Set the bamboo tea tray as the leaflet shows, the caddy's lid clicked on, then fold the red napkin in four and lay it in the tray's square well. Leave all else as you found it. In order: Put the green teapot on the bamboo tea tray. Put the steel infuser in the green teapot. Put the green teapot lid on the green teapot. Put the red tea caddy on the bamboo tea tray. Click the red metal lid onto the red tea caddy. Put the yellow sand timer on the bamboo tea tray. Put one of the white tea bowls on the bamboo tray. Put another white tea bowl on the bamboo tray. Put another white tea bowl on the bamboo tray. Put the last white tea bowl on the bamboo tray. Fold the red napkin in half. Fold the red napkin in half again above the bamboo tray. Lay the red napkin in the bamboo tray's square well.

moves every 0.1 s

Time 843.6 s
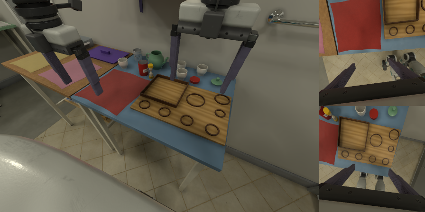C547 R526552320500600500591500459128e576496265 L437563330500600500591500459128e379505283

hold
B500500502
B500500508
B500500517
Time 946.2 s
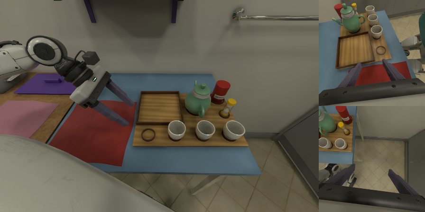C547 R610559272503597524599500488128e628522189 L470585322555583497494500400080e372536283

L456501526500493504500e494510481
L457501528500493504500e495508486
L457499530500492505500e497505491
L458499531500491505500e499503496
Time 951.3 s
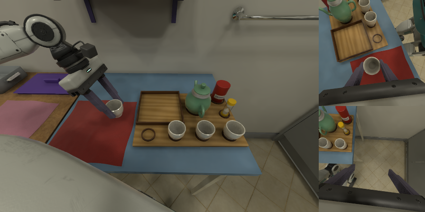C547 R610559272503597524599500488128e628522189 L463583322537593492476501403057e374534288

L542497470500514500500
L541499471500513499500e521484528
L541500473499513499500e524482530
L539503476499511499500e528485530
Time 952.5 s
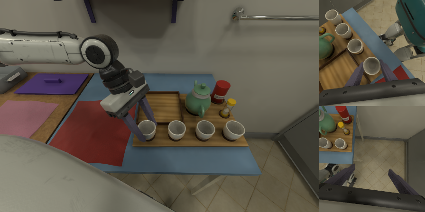C547 R610559272503597524599500488128e628522189 L491589304533592481449500414057e394525311

L500500503
L501501504
L501503503
L501505502
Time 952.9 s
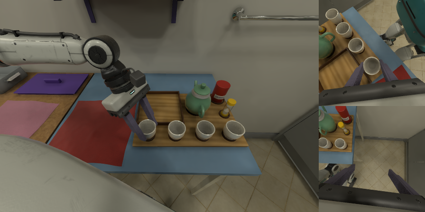C547 R610559272503597524599500488128e628522189 L491590305533592481449500414057e394525311

L500505501
L500504500
L500503500
L500501500
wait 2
L500501500500500500510
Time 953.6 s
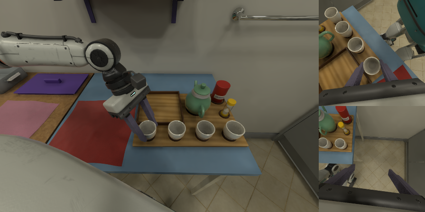C547 R610559272503597524599500488128e628522189 L492592305533592481449500414057e394526311

hold
hold
hold
hold
hold
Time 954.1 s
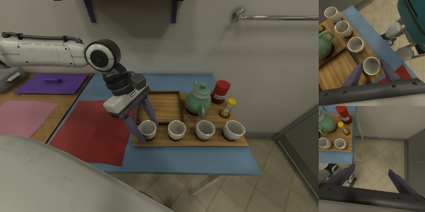C547 R610559272503597524599500488128e628522189 L492592305533592481449500414067e394526311

L499495501
L498487501
L496477503501500501500
L494468505501501502500
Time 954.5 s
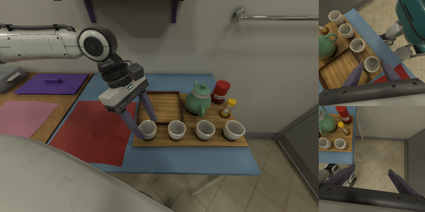C547 R610559272503597524599500488128e628522189 L490584306532593482449501414067e394524310

L495471512502503504500
L498484521505505509500e520481511
L501494526507506512500
L502499526508507512500
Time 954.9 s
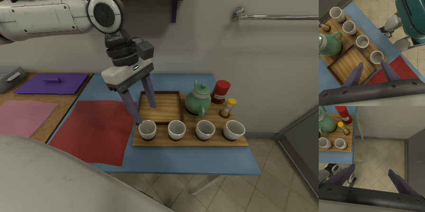C547 R610559272503597524599500488128e628522189 L489577317516598488441500419067e404516316

L501502522507506510500
L501504518506504507500
L501504512504503504500
L500502505
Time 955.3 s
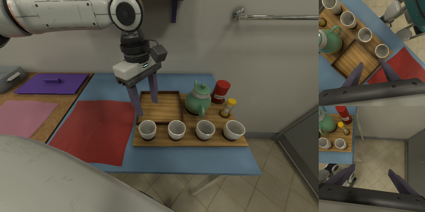C547 R610559272503597524599500488128e628522189 L490579322508599493437500422067e409514318

hold
hold
hold
hold
B500500506
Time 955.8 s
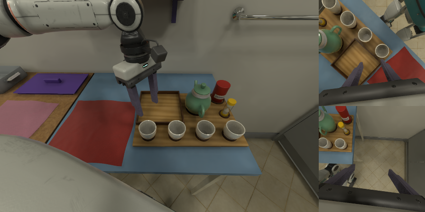C547 R610559272503597524599500488128e628522189 L490579322508599493437500422067e410514318

B500500517
B500500530
R499500501 L499500501 B500500541
B500500551
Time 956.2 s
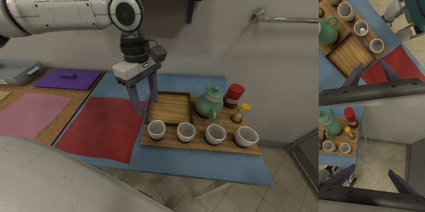C547 R610559272503597524599500488128e628522186 L490579322508599494438500422067e411514320

L499500500 B500500559
B500500566
L499500500500499500500 B500500571
R500500501 B500500574
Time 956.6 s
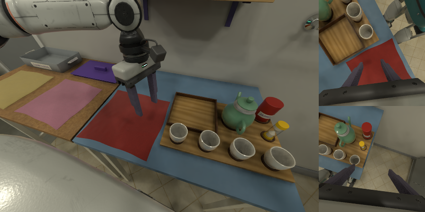C547 R610559272503597524599500488128e627522185 L489579322508599494438500421067e412514320

B500500574
B500500573
B500500570
B500500565
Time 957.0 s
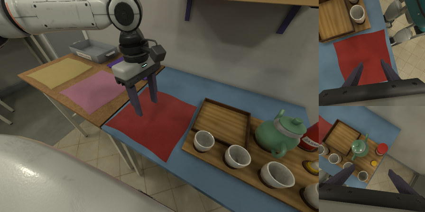C547 R610559272503597524599500488128e628522186 L489579322509599494438500421067e412514320

B500500558
R500500499 B500500550
L501500500 B500500540
B500500529
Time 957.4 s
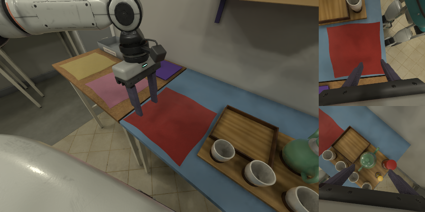C547 R610559272503597524599500488128e628522189 L490579322509599494438500421067e409514318

B500500517
R501500499 L501500499500501500500
hold
hold
